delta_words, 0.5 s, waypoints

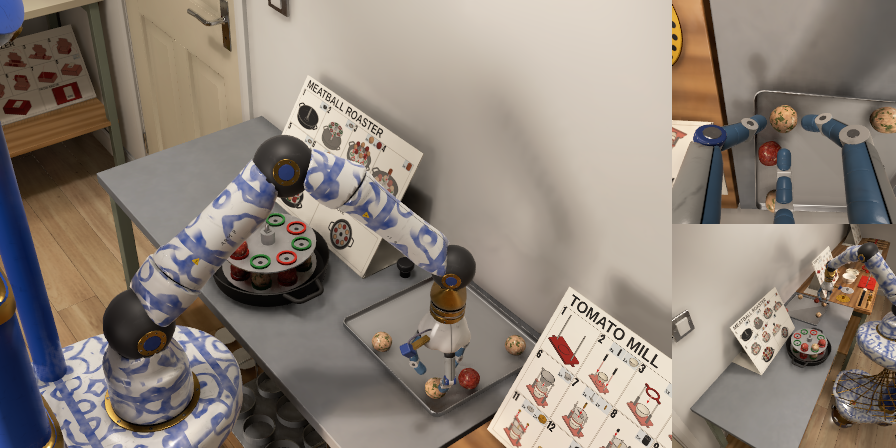R 189 1173 1086, -2 100 1, -17 -1 99, 46, tips 0 -31 147, 27 15 147, -26 15 147. Base. Camera 1235, 0 61 79, 100 0 0

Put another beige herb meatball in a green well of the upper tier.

R left 2 down 36 near 1 tipaway 0 close 12t500506500i495498500m505497500
